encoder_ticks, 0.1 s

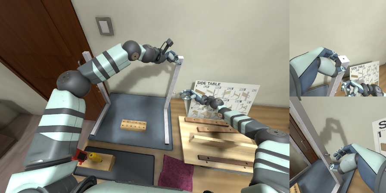R joints 80 50 62 63 -34 -45 -7, 603 -207 207, -15 96 -24, 98 18 10, 24, tips 13 21 104, 20 57 105, 5 57 105, -8 34 55. L joints 107 15 95 71 37 0 -5, 624 -124 446, -2 -87 -48, -100 2 -1, 19, tips 13 -22 104, 19 -54 106, 5 -54 105, -8 -36 47. Torso joints 707. Base. Head 6 48. Camera 135 6 699, 66 7 -74, 10 -100 0
2963,2616,2755,2759,1667,1534,1969,24,13,21,104,20,57,105,5,57,105,-8,34,55,3269,2215,3131,2861,2475,2050,1992,19,13,-22,104,19,-54,106,5,-54,105,-8,-36,47,707,0,0,2048,2111,2592

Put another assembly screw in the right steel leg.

3031,2698,2670,2897,1725,1556,1832,18,13,25,104,20,54,105,5,55,105,-8,34,55,3265,2222,3132,2868,2471,2050,1991,4,21,-70,73,16,-26,92,4,-30,92,-8,-36,47,709,0,0,2048,2111,2592
